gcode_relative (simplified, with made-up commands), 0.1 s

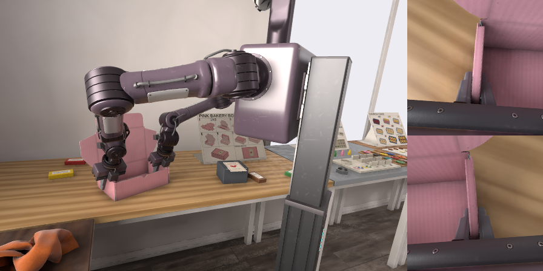R 536 28 826, 44 -10 -89, -19 -98 1, 9. L 582 264 829, 47 -8 -88, -19 -98 -1, 10. Base. Camera -201 769 1261, 53 -81 -23, -83 -56 6

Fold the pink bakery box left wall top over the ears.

T1 G91 G1 X0.0 Y0.0 Z0.0 A0.0 B0.0 C0.0 S7.2
T2 G91 G1 X0.0 Y0.0 Z0.0 A0.0 B0.0 C0.0 S7.2
